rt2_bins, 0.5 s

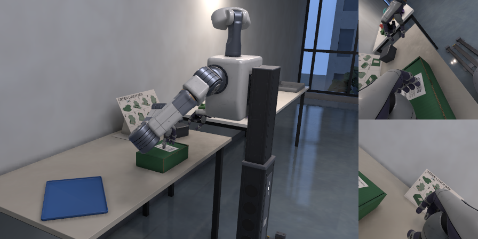R 364 -250 941, 49 9 -87, 86 14 50, 23, tips 15 21 125, 15 73 125, 6 44 74, -10 40 66, -22 39 60. L 351 51 914, 7 5 -100, -9 100 4, 75, tips 15 -1 124, 22 -91 125, 4 -92 125, -12 -92 122, -28 -94 107. Base. Camera -540 1512 1509, 48 -84 -26, -86 -50 3

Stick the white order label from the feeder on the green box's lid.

0 128 128 128 128 128 128 194 128 128 128 128 128 128 128 128 128 128 128 128 128 128 128 133 215 160 116 135 158 55 128 128 128 128 128 128 128 128 128 128 128 128 128 128 128 128 128 128
